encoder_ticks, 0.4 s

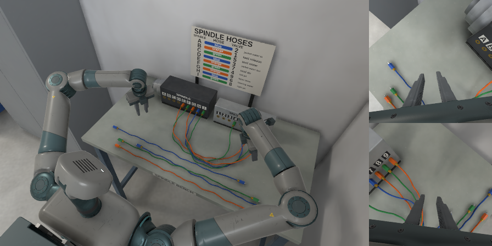R joints 121 56 -106 104 -86 100 -77, 593 -417 102, 14 -22 -96, -86 -51 0, 34. L joints 116 32 -98 100 101 -97 121, 613 185 102, 13 16 -98, 82 -57 1, 34. Torso joints 511. Base. Camera -85 -398 1006, 60 29 -75, 43 -90 0
3429,2688,847,3229,1069,3185,1175,34,3363,2416,928,3190,3201,944,3424,34,511,0,0,2048

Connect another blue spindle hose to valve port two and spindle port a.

3445,2725,819,3362,1130,3231,1575,34,3385,2586,891,3346,3236,922,3711,34,511,0,0,2048
